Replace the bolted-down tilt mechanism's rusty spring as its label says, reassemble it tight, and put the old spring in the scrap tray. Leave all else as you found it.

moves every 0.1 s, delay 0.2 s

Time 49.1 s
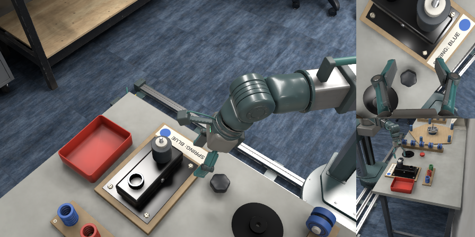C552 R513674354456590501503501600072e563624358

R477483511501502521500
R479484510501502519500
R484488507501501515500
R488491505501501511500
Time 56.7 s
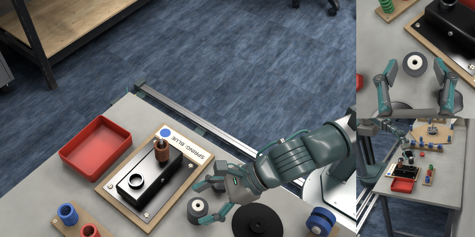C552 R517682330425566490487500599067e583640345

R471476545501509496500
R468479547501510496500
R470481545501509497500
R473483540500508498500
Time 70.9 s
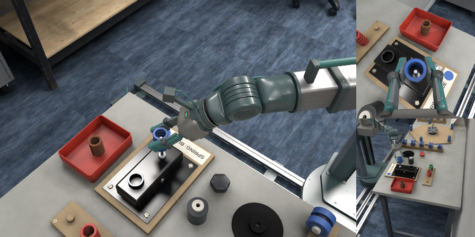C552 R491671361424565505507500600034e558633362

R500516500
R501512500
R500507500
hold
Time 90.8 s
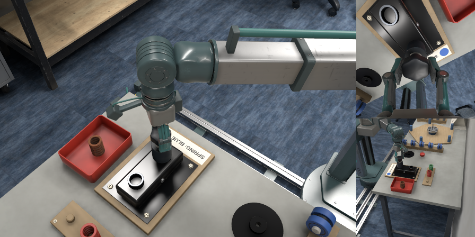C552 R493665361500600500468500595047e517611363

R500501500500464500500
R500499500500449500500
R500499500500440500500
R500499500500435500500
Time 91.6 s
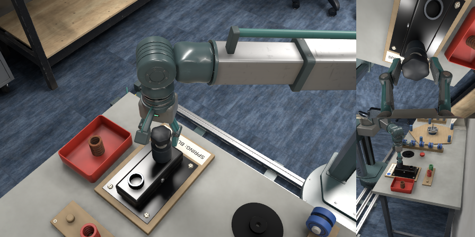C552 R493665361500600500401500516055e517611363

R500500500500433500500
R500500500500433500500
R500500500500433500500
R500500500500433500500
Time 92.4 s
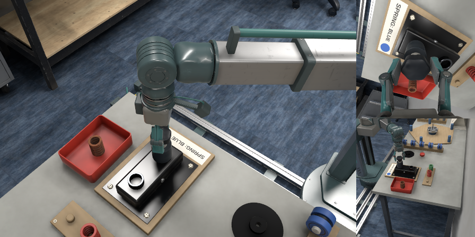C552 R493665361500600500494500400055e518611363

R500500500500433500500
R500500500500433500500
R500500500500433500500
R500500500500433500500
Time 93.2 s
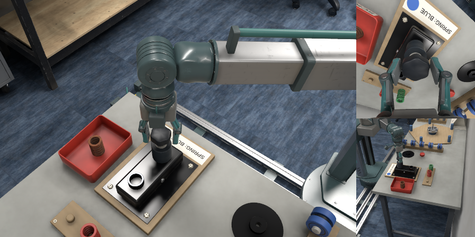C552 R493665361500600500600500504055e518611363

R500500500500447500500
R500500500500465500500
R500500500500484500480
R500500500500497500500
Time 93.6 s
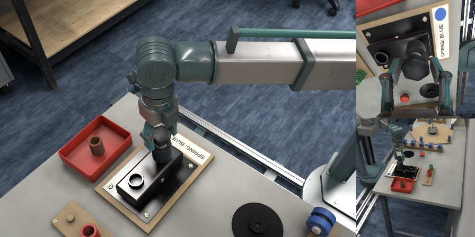C552 R493665361500600500573500569055e517611363

R500500500500505500500
R500500500500514500500
R500500500500526500500
R500500500500542500500
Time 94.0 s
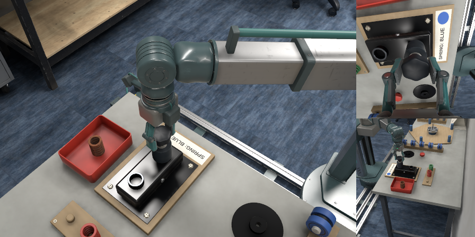C552 R493665361500600500572500570047e517611363

R500500500500555500500
R500500500500563500500
R500500500500566500500
R500500500500567500500
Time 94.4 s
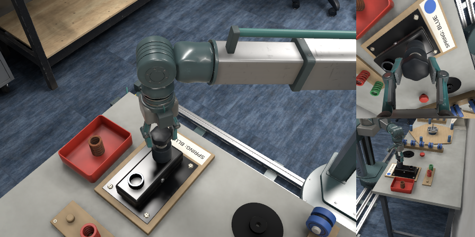C552 R493665361500600500596500526047e517611363

R500500500500567500500
R500500500500567500500
R500500500500567500500
R500500500500568500500
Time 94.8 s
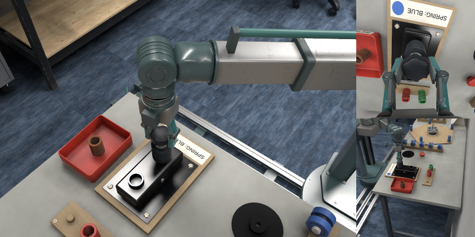C552 R493665361500600500585500447047e518611363

R500500500500568500500
R500500500500567500500
R500500500500567499500
R500500500500567499500
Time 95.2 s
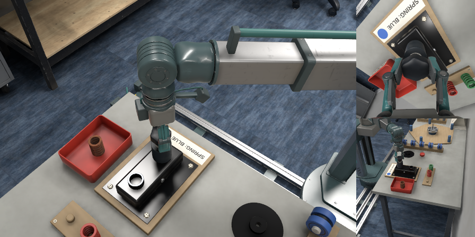C552 R493666361500600500507500400047e518611363

R500500500500567500500
R500500500500567500500
R500500500500567500500
R500500500500567500500
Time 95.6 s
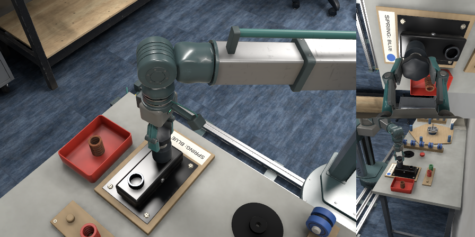C552 R493666360500600500431500428047e518611363

R500500500500567500500
R500500500500568500500
R500500500500568500500
R500500500500567500500
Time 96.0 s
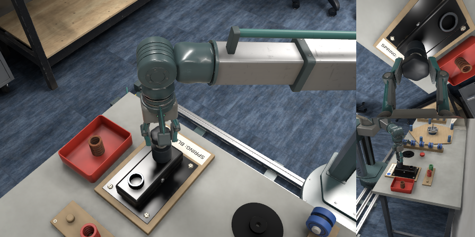C552 R493666360500600500400500492047e518611363

R500500500500567500500
R500501500500567500500
R500501500500563500500
R500500500500544500500
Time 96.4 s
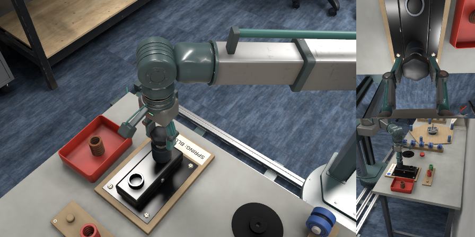C552 R493666360500600500435500576047e518611363

R500500500500522500500
hold
hold
hold
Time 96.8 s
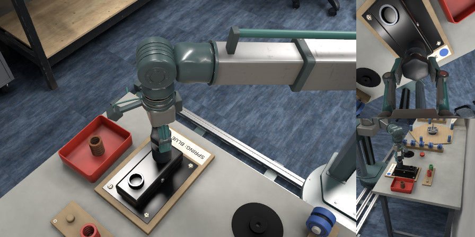C552 R493666360500600500469500595047e518611363

R500500500500498500510
R500500500500494500508
R500500500500479500500
R500500500500462500500
R500500500500447500500
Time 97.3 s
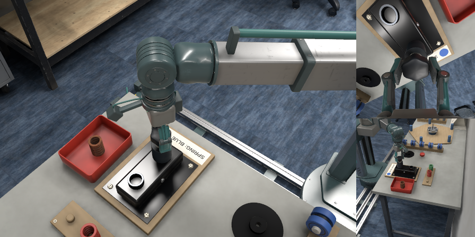C552 R493666360500600500466500594053e518611363

R500500500500439500500
R500500500500435500500
R500500500500433500500
R500500500500433500500
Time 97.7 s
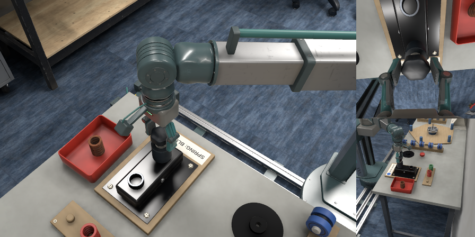C552 R493666360500600500415500553055e518612363

R500500500500433500500
R500500500500433500500
R500500500500433500500
R500500500500433500500
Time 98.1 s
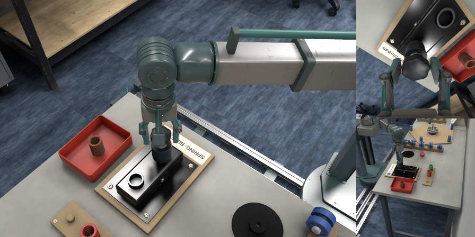C552 R493666360500600500404500473055e518612363

R500500500500433500500
R500500500500433500500
R500500500500433500500
R500500500500433500500
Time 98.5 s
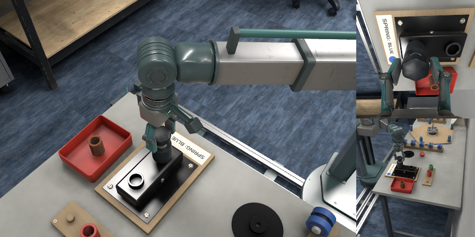C552 R493666360500600500456500410055e518612363

R500500500500433500500
R500500500500433500500
R500500500500433500500
R500500500500433500500
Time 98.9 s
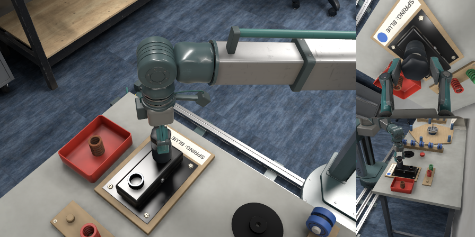C552 R493666360500600500537500407055e518612363

R500500500500433500500
R500500500500433500500
R500500500500433500500
R500500500500433500500
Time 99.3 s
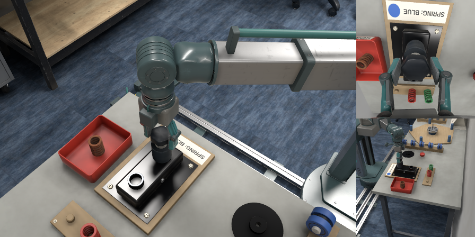C552 R493666360500600500589500455055e517612363

R500500500500433500500
R500500500500438501500
R500500500500446501500
R500500500500464500500
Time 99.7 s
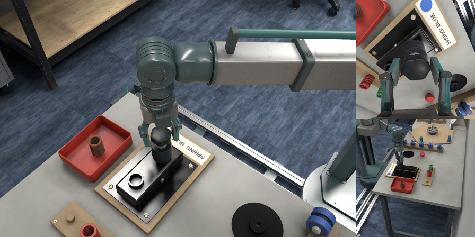C552 R493666360500600500593500536055e517612363

R500500500500483500480
R500500500500497500500
R500500500500505500500
R500500500500516500500
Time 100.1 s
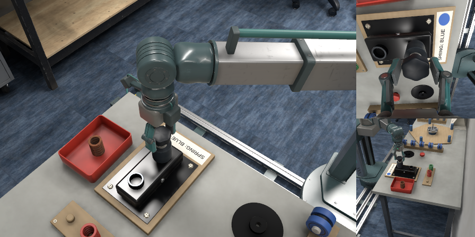C552 R493666360500600500564500577055e518612363

R500500500500529500500
R500500500500545500500
R500500500500557500500
R500500500500564500500
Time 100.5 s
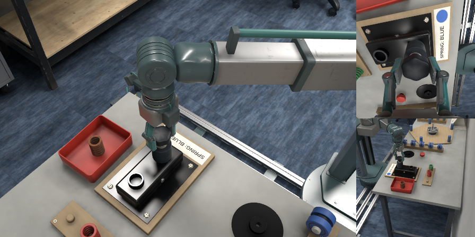C552 R493666360500600500580500559047e518612363

R500500500500566500500
R500500500500567500500
R500500500500567500500
R500500500500567500500
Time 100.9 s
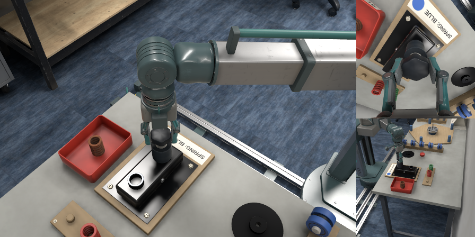C552 R493666360500600500600500496047e518612363

R500500500500567500500
R500500500500568500500
R500500500500568500500
R500500500500567500500
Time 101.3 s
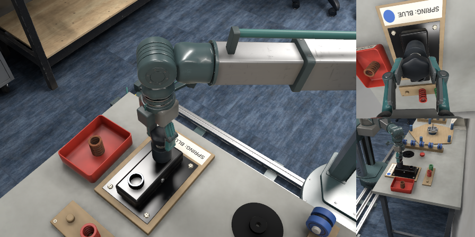C552 R493666361500600500564500423047e518612363

R500500500500567500500
R500500500500567500500
R500500500500567500500
R500500500500567500500
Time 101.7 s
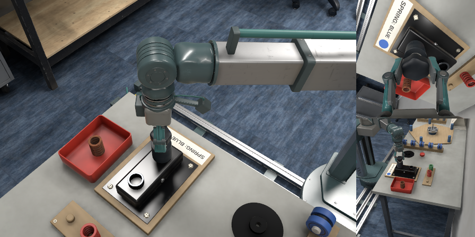C552 R493666361500600500476500403047e518612363

R500500500500567500500
R500500500500567500500
R500500500500567500500
R500500500500568500500
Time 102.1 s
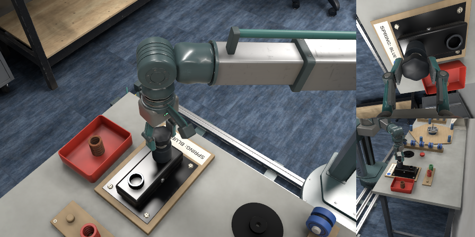C552 R493666361500600500412500453047e518612363

R500500500500568500500
R500500500500567500500
R500500500500567500500
R500500500500567500500
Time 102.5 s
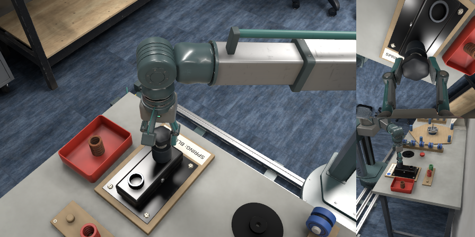C552 R493666361500600500406500534047e518612363

R500500500500564500500
R500500500500544500500
R500500500500522500500
hold
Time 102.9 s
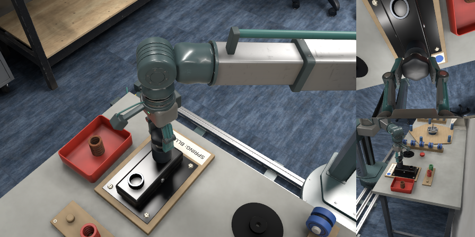C552 R493666361500600500459500591047e518612363

hold
hold
R500500500500498500510
R500500500500494500508
R500500500500479500500
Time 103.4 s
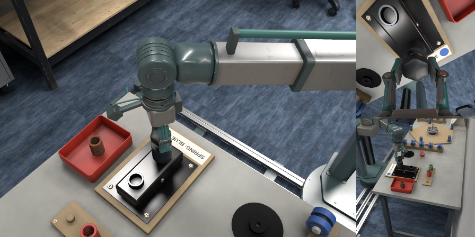C552 R493666361500600500469500595047e518612363

R500500500500463500500
R500500500500448500500
R500500500500439500500
R500500500500434500500
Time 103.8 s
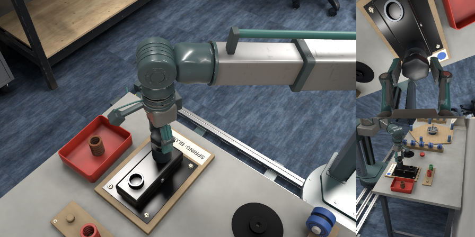C552 R493666361500600500442500581055e518612363

R500500500500433500500
R500500500500433500500
R500500500500433500500
R500500500500433500500
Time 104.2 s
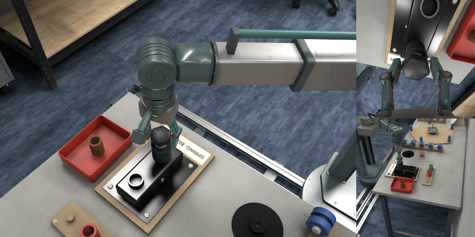C552 R493666361500600500403500525055e518612363

R500500500500433500500
R500500500500433500500
R500500500500433500500
R500500500500433500500
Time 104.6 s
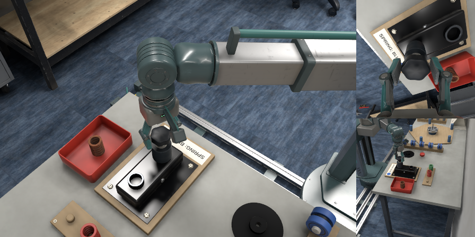C552 R493666361500600500417500445055e518612363

R500500500500433500500
R500500500500433500500
R500500500500433500500
R500500500500433500500
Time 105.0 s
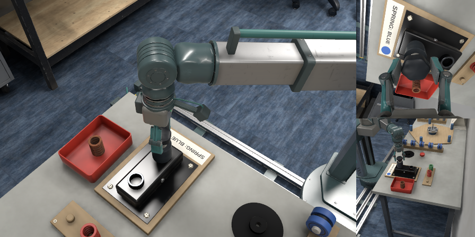C552 R493666361500600500495500400055e518612363

R500500500500433500500
R500500500500433500500
R500500500500433500500
R500500500500433500500
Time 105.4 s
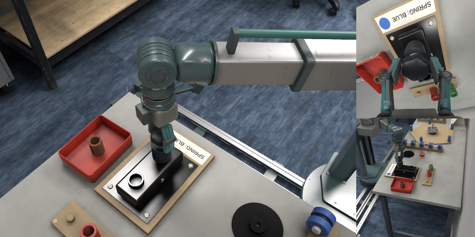C552 R493666361500600500571500429055e518612363

R500500500500433500500
R500500500500433500500
R500500500500434500500
R500500500500438500500
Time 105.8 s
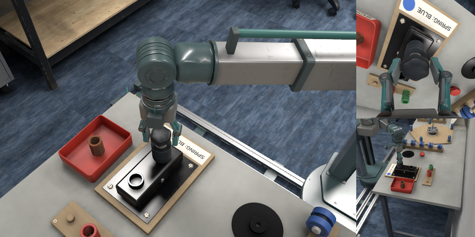C552 R493666361500600500600500505055e517612363

R500500500500446500500
R500500500500465500500
R500500500500483500480
R500500500500497500500
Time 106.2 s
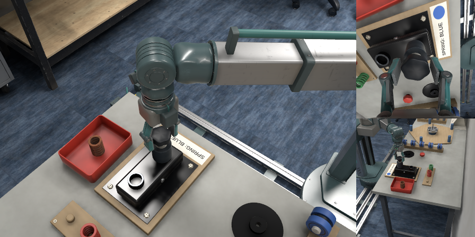C552 R493666361500600500575500566055e517612363

R500500500500505501500
R500500500500516501500
R500500500500528500500
R500500500500544500500
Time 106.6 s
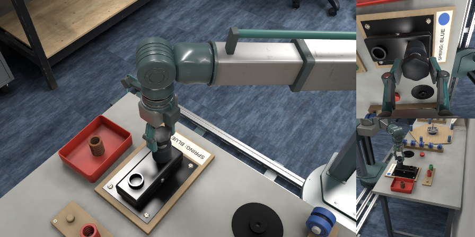C552 R493666361500600500568500573047e518612363

R500500500500556500500
R500500500500563500500
R500500500500566500500
R500500500500567500500
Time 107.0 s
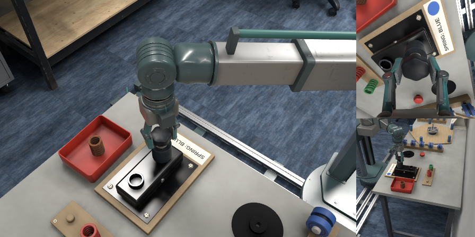C552 R493666361500600500596500526047e518612363

R500500500500567500500
R500500500500567500500
R500500500500567500500
R500500500500568500500
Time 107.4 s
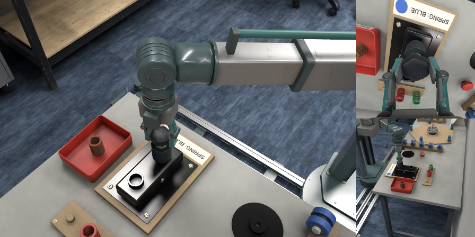C552 R493666361500600500585500447047e518612363

R500500500500568500500
R500500500500567500500
R500500500500567500500
R500500500500567500500
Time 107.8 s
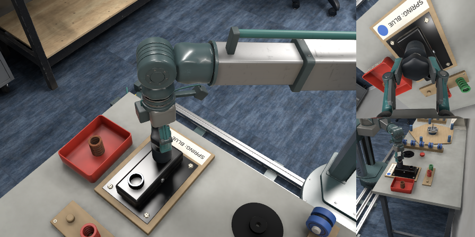C552 R493666361500600500517500401047e518612363

R500500500500567500500
R500500500500567500500
R500500500500567500500
R500500500500567500500
